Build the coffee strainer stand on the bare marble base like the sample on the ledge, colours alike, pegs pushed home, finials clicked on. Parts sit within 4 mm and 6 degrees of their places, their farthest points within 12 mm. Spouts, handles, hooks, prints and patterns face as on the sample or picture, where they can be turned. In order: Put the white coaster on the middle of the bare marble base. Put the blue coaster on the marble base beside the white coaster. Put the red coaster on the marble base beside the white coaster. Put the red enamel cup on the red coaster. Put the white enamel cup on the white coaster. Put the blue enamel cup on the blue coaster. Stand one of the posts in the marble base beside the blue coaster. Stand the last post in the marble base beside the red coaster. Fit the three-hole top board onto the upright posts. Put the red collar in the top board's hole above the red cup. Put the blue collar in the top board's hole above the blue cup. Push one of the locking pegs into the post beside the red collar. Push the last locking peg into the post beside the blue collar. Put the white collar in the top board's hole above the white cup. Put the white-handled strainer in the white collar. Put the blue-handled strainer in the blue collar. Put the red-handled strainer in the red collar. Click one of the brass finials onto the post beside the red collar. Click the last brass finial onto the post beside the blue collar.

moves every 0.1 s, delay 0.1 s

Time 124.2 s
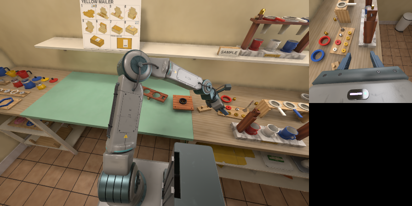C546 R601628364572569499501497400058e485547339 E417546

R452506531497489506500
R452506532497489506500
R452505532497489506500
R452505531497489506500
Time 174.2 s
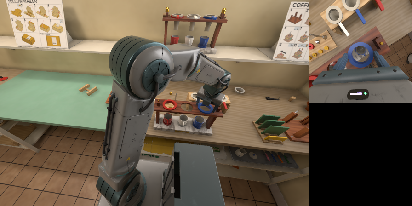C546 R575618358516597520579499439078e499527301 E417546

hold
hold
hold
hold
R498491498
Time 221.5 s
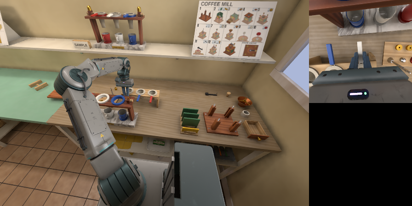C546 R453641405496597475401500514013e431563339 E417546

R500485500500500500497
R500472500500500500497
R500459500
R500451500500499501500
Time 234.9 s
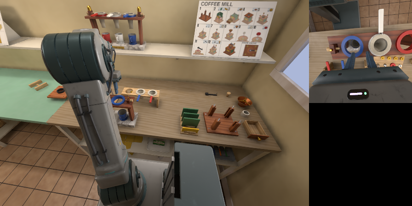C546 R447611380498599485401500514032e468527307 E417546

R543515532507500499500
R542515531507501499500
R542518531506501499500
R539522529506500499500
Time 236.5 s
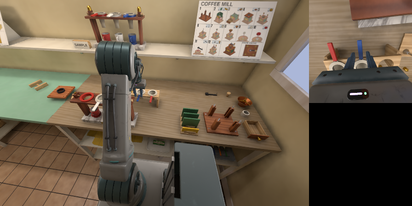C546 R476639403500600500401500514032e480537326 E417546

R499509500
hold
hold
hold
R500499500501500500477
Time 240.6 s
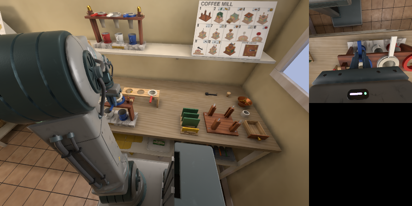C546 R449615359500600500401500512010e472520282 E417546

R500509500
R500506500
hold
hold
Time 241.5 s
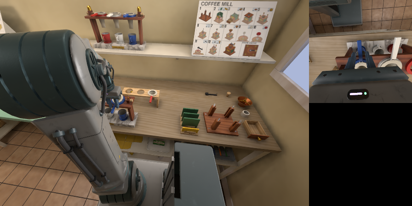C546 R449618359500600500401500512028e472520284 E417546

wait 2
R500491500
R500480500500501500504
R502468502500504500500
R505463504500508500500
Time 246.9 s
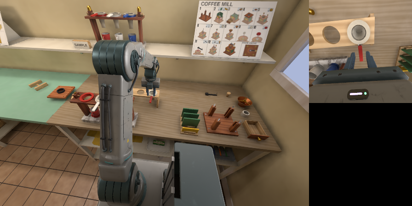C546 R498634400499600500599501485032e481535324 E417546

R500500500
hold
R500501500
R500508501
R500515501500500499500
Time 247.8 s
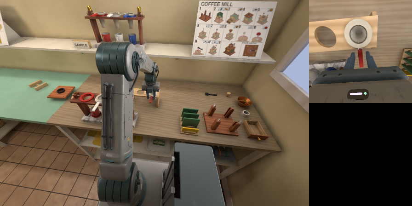C546 R499641400500600500599500486032e481537327 E417546

hold
hold
R500499500500500500477
hold
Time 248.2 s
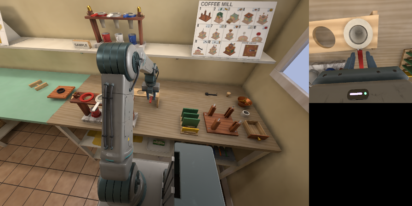C546 R499642400500600500599500486027e481538327 E417546

hold
R500500500
R500495500
R500487500
R500474500
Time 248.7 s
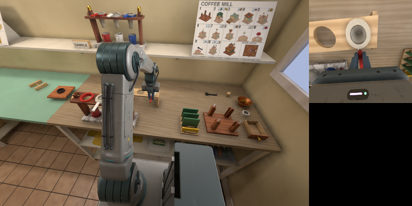C546 R499641400500600500599500486012e481537327 E417546

R500462500
R499452500
R498448499
R491450497
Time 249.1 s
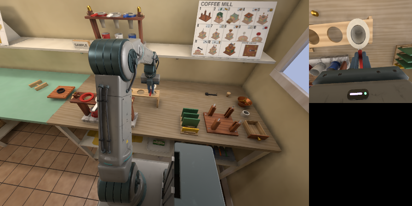C546 R498624400500600500599500486011e480534321 E417546

R480455493
R467465488
R457477485
R452485483500500500500
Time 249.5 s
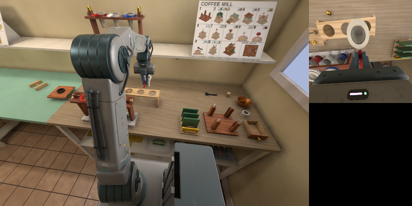C546 R488606396500600500599500486010e477529313 E417546

R450488483
R450488482
R450488482
R450488482
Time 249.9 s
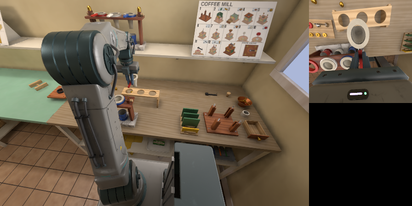C546 R467601389501600500599499486010e472525304 E417546

R450488483
R451487483
R451487483
R450487483
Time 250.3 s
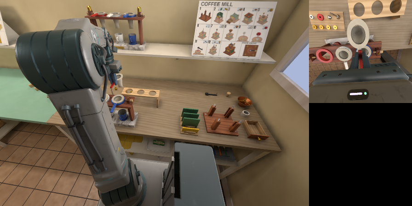C546 R446596381501600500599499486010e468524298 E417546

R450488482
R450488482e494501498
R450488483
R451488484
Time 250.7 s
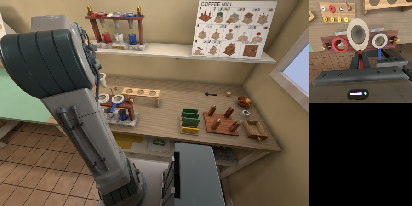C546 R424590374501600500599499486010e465523296 E417546

R450489483
R455499484
R464515487
R476523492
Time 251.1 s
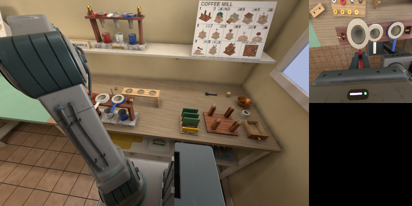C546 R403590366501600500599499486010e458525298 E417546

R489522496
R497514498
R501506500
hold
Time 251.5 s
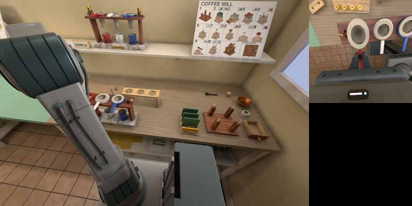C546 R400596365501600500599499486010e456526299 E417546

hold
R500500500
R500504500
R500511499
R500520499500500501500
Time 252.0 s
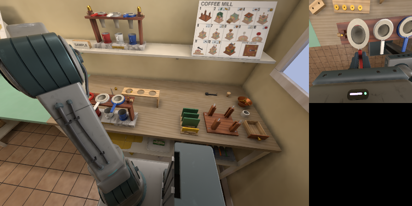C546 R400597365500600500599500486010e456526299 E417546

R500527499
R500530499
R500531499
R500526499
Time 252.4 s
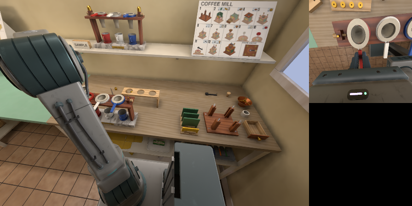C546 R400607365500600500599500486010e455526300 E417546

R500518499
R500513499
R500511499
R500508500
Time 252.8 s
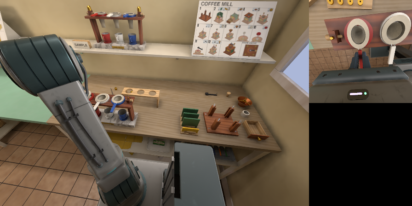C546 R400617364500600500599500486010e454527303 E417546

hold
hold
hold
R500500500501500500518
hold
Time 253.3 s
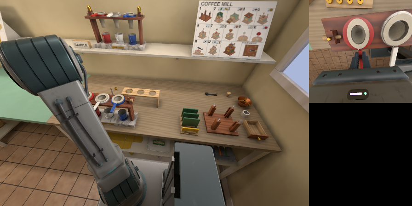C546 R400618365500600500599500486010e454527303 E417546

hold
hold
hold
hold
R500491500
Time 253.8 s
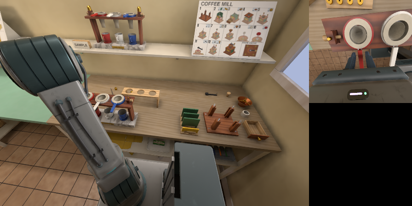C546 R400618365500600501599501486028e454527302 E417546

R500481501500499500516
R501470502500498501500
R503467507501497501500
R507484519505492501500
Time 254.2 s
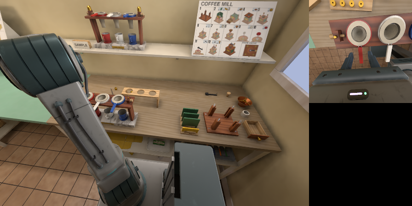C546 R401607366499600501599502488044e456526300 E417546

R510506531508487502500e505502510
R513514541508485502500
R515509546509484502500
R514506547509484502500
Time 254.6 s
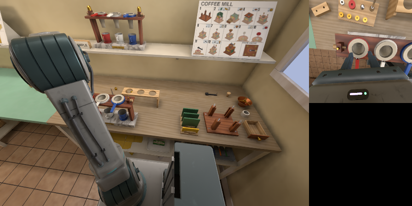C546 R405610379495599511600504506044e457527304 E417546

R514506547509484502500
R514506549509484503500
R514507548509484503500
R513510548509485502500
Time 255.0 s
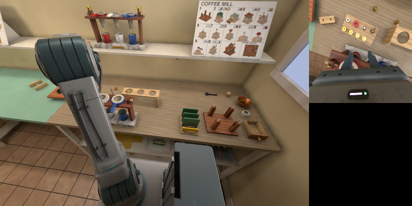C546 R411613400488597521595505531044e459530312 E417546

R512514549509486502500
R512519548508488502500
R511523546506490502500
R509528544505492501500e509526537
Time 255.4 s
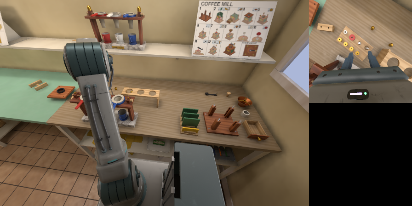C546 R416619420480593529587503549044e461536324 E417546

R508531543504493501500
R507534540503495501500
R506535538503496501500
R504538536503496500500
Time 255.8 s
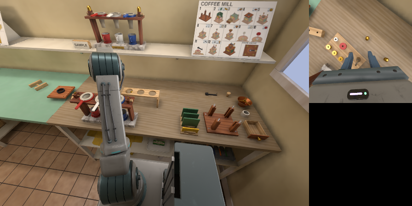C546 R420633438476592532582502557044e464549340 E417546

R502539534502497500500
R497539528501498501500
R494537522501499501500
R494529514
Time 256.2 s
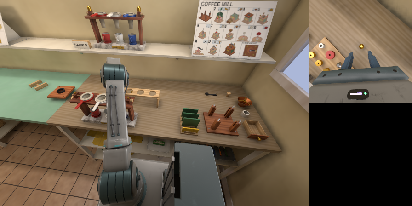C546 R420651453474591533580501560044e464570355 E417546

R495519507
R497509502
hold
R500500500
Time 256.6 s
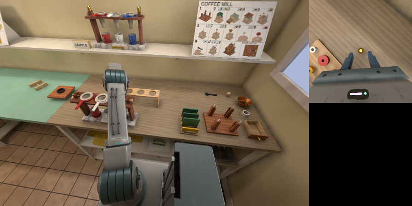C546 R419657455474591533580501560044e462574357 E417546

hold
R499500500
R498504502
R497509504
R496515506501500499500
R495517508
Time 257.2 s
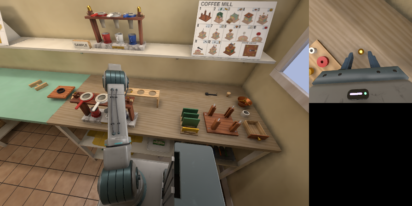C546 R418658456474591533580501560044e461576358 E417546

R496515507
R497511505
R498505502
hold
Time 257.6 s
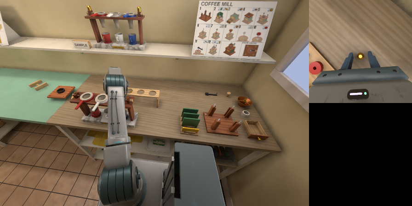C546 R416665459474591534580500560044e459583360 E417546

hold
hold
R500500500500500500460
R500500500500500500460
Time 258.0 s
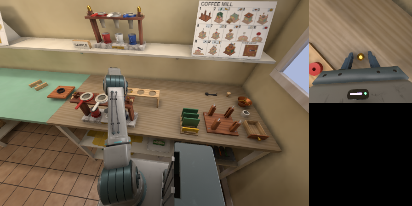C546 R416665459475590534580500560039e459583360 E417546

R500500500500500500477
hold
R500495500
R500487500
R499474497
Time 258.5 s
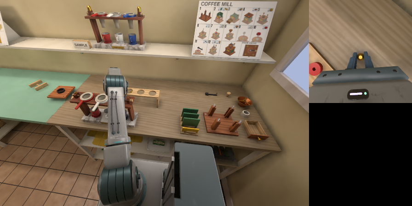C546 R416664459475591534580500560021e459582360 E417546

R497463492500501500500
R494458483500502500500
R490459473500503500500
R487462466500503500500
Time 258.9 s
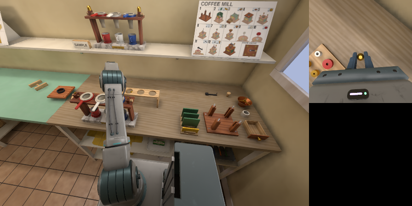C546 R415651455475590535581500559021e459572356 E417546

R485465462500504500500
R484468461499504500500
R484468460499504500500
R485468460500504499500
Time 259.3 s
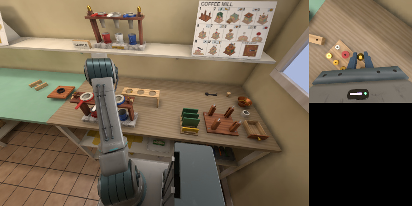C546 R408636440477590536584500555021e456554343 E417546

R484468460500504499500
R484468460500504500500
R484468461499504500500
R485468460499504500500
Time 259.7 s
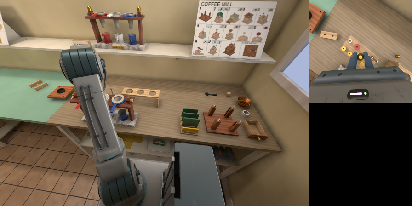C546 R401622423479590538587499550021e453541327 E417546

R484468460500504500500
R484469460500504500500e503482468
R483468460500504500500
R484469461500504500500
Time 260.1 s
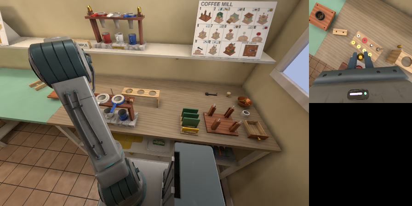C546 R394607403482590539590500544021e453530309 E417546

R483469460500504500500
R485481463500503499500
R488502469499503500500
R492517479499502500500
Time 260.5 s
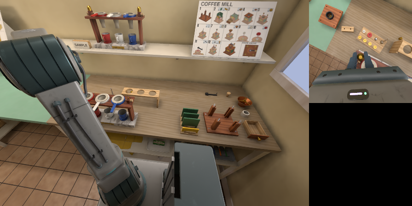C546 R387597387484590540592499539021e454526299 E417546

R496520490
R499514498
R500507500
R500501500
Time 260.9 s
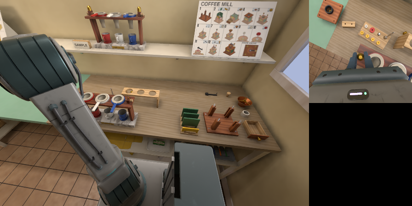C546 R386604383485591540593499537021e453526299 E417546

hold
hold
R499507500
R499513500501500500500
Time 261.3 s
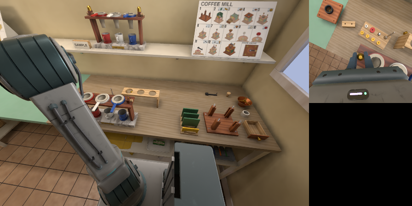C546 R386605383485591539593499537021e452526299 E417546

R499513500
R500510500
R501510500
R500511500
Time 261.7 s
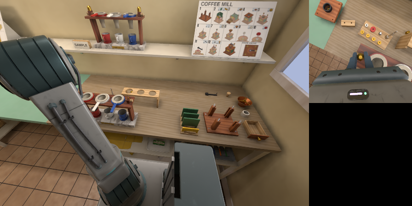C546 R385610383485590540593499537021e451527300 E417546

R499511501
R499510501
R500511500
hold
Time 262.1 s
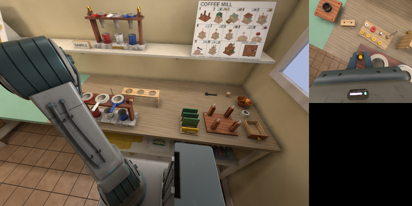C546 R385612384484590541593499537021e450527301 E417546

hold
R500507500
R500504500
R500501500
R500499499
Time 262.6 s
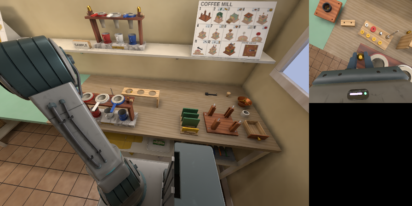C546 R385612383484590541593499537021e451527300 E417546

R500498499
hold
hold
hold
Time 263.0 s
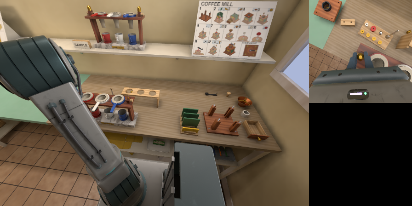C546 R385612383485590540593499537021e451527300 E417546

R500498500500500500513
hold
hold
hold
R500501500
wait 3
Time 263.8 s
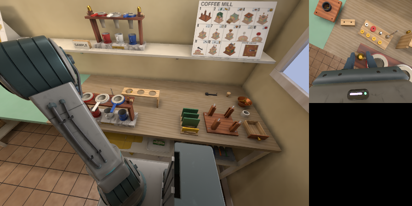C546 R385611383485590540593499537034e451527300 E417546

R502492496
R504484495500500500510
R513478502
R522481515499501500500
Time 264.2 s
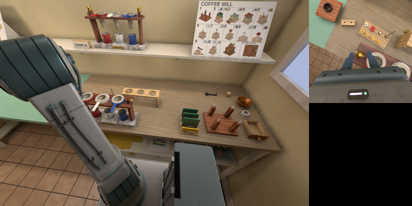C546 R387607382485590540593499538044e452526298 E417546

R529494528498502500500
R532509535497504500500
R533519537496505499500
R533523537495506499500
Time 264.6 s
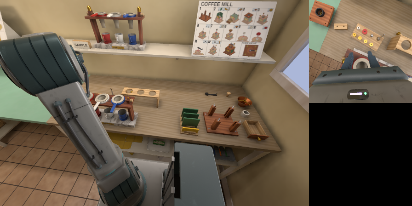C546 R401607396487592537594500533044e455528304 E417546

R533524537495506500500
R533524536495506500500e504515533
R533524535495506499500
R534524535495507499500
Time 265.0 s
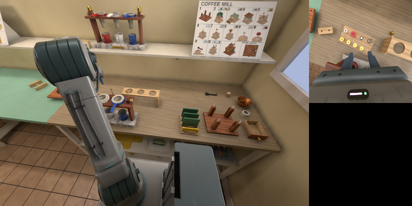C546 R415617411491595531597502524044e456534318 E417546

R533525534494507499500
R534525534494507499500
R534525534494507499500
R533525533494507500500
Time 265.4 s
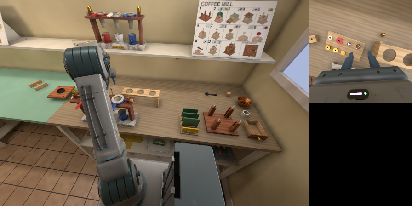C546 R428627424494597524599502515044e457541329 E417546

R533527532494508500500
R534528530493509499500
R534531526492510499500
R533535521491511499500
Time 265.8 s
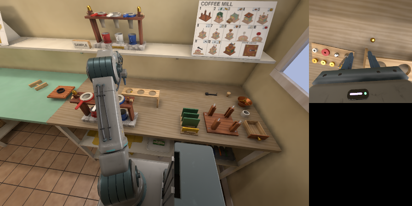C546 R442638437497599514600503502044e460555344 E417546

R531536516491511499500
R525535512491511499500
R515528506495507499500
R505520502498502499500
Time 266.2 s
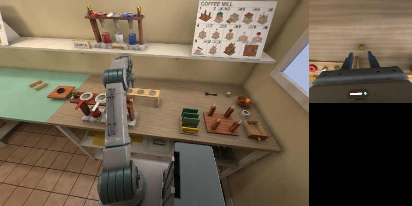C546 R454655444499600500599501486044e464576358 E417546

R501509499
hold
hold
R500499500
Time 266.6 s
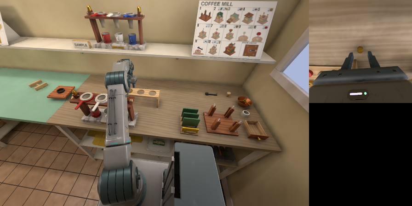C546 R455657444500600500599500486044e464577359 E417546

R500501500
R500505501
R500510501
R499515501
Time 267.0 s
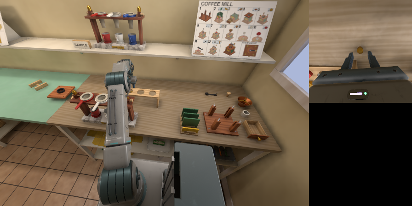C546 R455659444500600500599500486044e464579360 E417546

R499519501
R500517501
R500511501
R500505501
